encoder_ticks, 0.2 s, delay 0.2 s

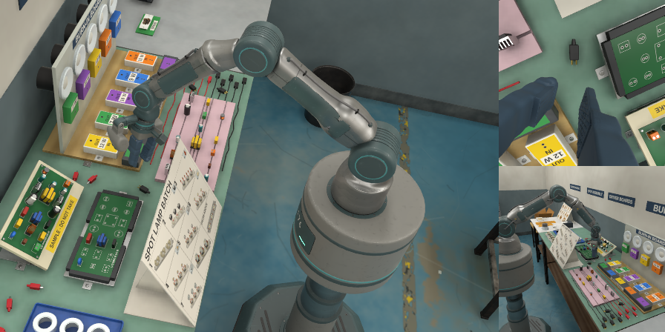R joints 30 54 84 16 37 19, 620 -293 106, 16 9 -98, 86 48 19, 30. Torso joints 277. Base. Camera 771 1005 1523, -25 -64 -73, -96 22 15
2388,2666,3008,2224,2464,2260,30,277,0,0,2048

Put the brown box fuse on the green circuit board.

2489,2611,3138,2295,2444,1916,30,277,0,0,2048
